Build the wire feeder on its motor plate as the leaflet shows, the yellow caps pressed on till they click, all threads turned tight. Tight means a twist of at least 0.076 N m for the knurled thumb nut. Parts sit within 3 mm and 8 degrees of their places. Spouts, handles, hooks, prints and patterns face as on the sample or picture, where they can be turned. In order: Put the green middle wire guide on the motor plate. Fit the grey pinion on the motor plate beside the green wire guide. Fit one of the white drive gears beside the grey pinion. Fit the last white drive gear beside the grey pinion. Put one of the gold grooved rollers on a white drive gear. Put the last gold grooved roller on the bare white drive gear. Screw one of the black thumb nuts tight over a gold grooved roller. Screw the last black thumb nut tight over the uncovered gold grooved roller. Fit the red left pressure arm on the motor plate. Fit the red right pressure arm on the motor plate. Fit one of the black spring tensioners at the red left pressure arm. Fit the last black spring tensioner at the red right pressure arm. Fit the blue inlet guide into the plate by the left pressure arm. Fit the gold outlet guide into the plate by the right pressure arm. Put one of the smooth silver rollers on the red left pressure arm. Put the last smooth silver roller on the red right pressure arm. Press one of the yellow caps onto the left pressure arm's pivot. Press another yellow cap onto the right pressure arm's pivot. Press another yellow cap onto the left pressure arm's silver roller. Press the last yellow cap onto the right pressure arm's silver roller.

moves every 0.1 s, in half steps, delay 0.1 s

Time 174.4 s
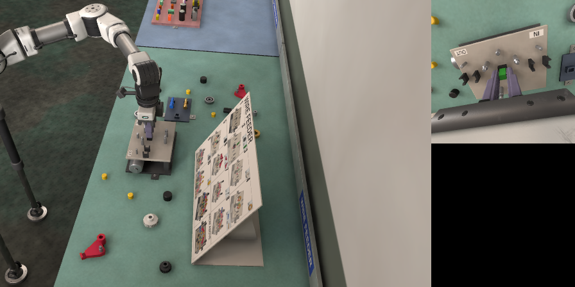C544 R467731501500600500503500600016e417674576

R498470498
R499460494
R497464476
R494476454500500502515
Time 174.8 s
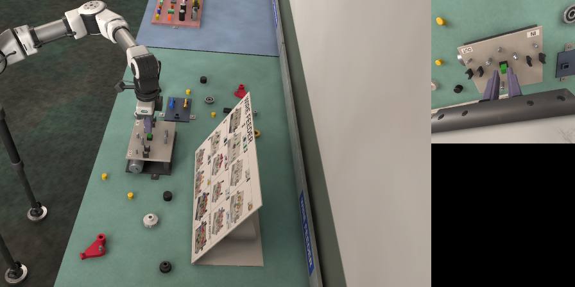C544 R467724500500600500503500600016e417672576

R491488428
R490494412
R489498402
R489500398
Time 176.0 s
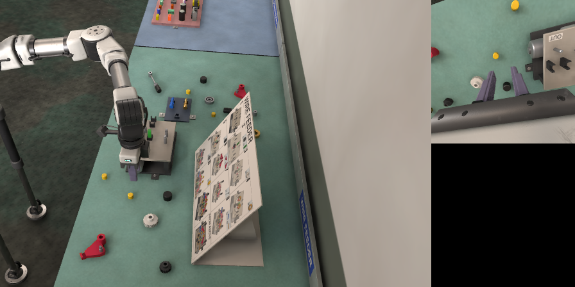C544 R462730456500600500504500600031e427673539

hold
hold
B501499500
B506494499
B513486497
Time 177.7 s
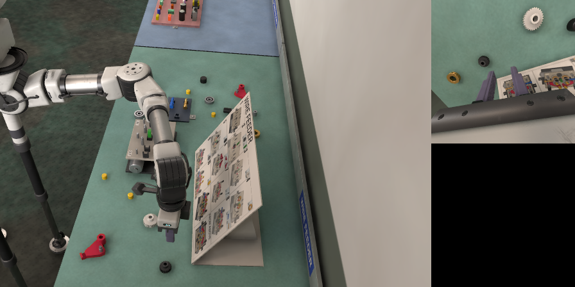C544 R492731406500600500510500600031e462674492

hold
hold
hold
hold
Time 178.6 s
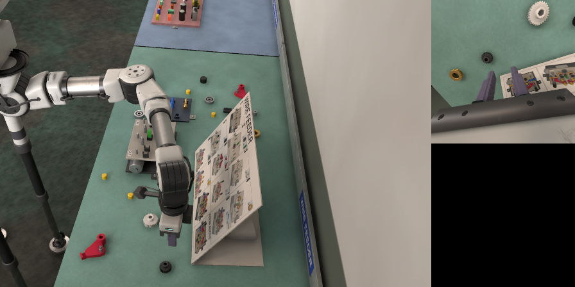C544 R493731403500600500509500600031e464674488

R476516459500492500500
R479514462500494500500
R486510473500496500500
R492504488
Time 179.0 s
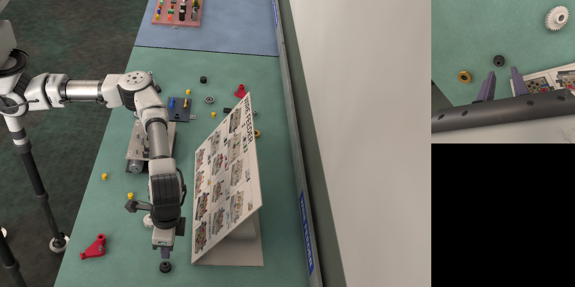C544 R489733396500600500505500600031e464675482

hold
hold
hold
hold
R500512500
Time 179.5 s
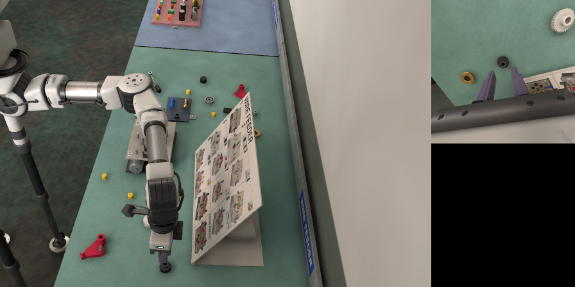C544 R488734395500600500504500600031e464675481

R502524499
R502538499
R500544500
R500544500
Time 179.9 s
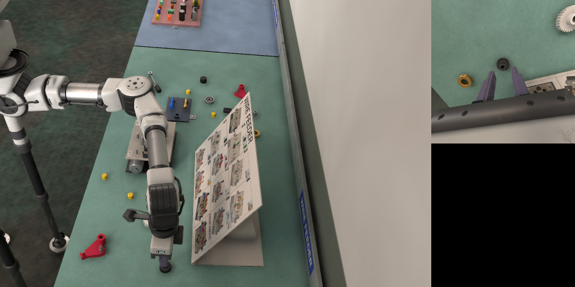C544 R488740395500600500504500600031e464678481

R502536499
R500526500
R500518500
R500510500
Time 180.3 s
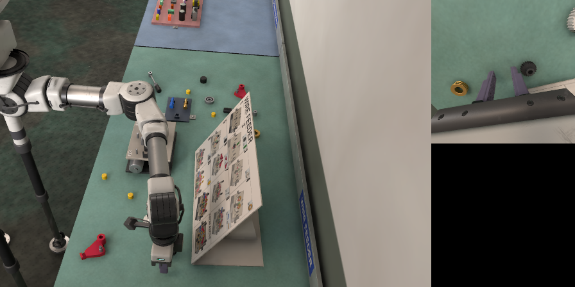C544 R488747394500600500504500600031e464681481

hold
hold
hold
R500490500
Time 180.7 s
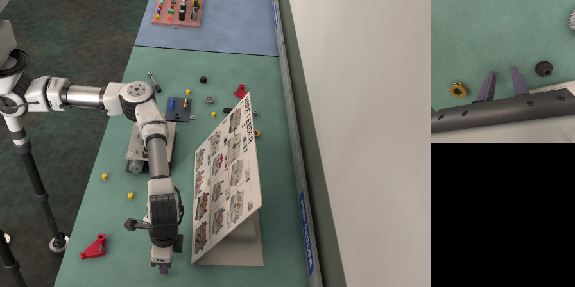C544 R488747394500600500504500600031e464682481

R501478502
R502466508
R503460520
R507460542
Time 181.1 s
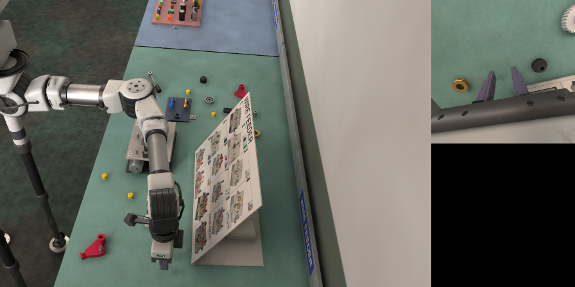C544 R489742396500600500504500600031e464680482

R513462561
R515470571
R512480567
R509488549
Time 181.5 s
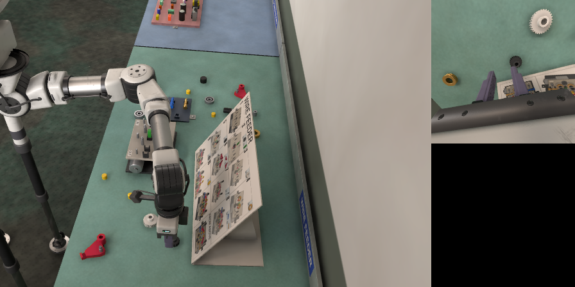C544 R491735410500600500504500600031e464675496

R506492529
R504496514
hold
hold
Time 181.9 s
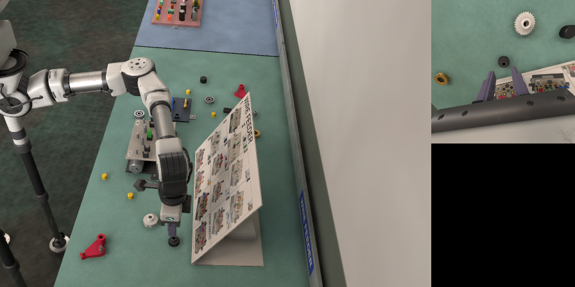C544 R492734414500600500504500600031e464674499

hold
R500512500
R500526500
R500538500
R501544502
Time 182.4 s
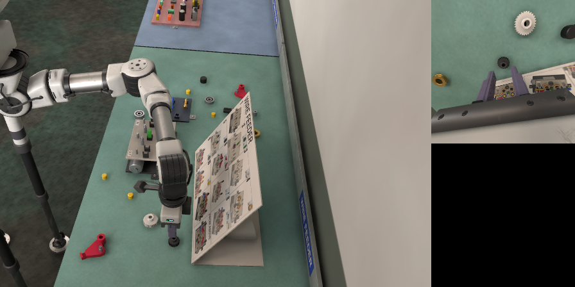C544 R492736414500600500504500600031e464676499

R501544502
R500538500
R500528500
R500518500
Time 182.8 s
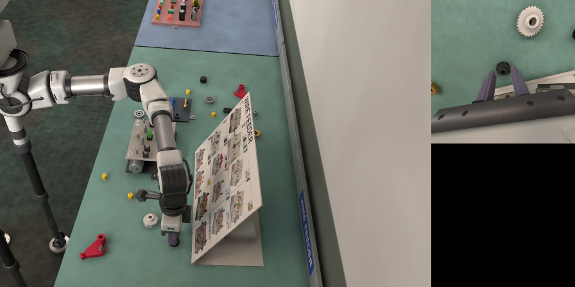C544 R492745414500600500504500600031e464680500

R500510500
hold
hold
hold
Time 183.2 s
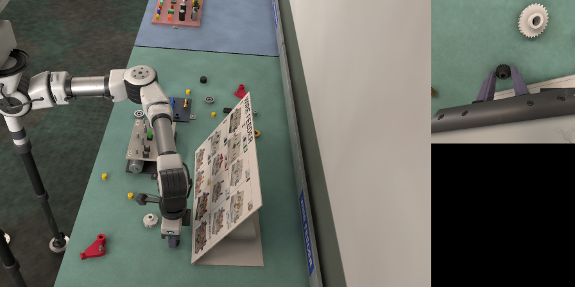C544 R492748414500600500504500600031e464681499

R500498500498500501469
hold
hold
hold
hold
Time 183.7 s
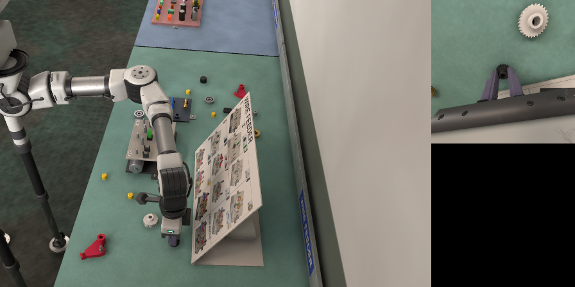C544 R492747414500600499504501600014e464681500

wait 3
R500490500
R499476502
R495454514
R489438528
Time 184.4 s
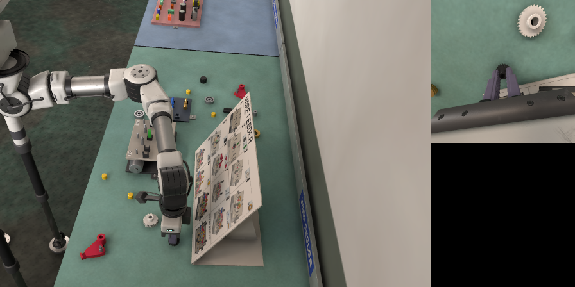C544 R492744415500600499504501600014e464679501

R481434551
R472440572
R466450588501498502500
R462460595
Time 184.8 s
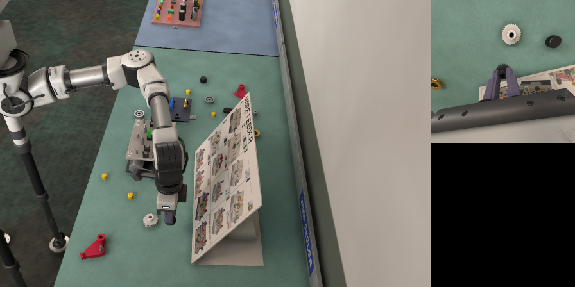C544 R487731427500600499504501600014e460672516

R460466598
R460466598
R460466598
R460470598
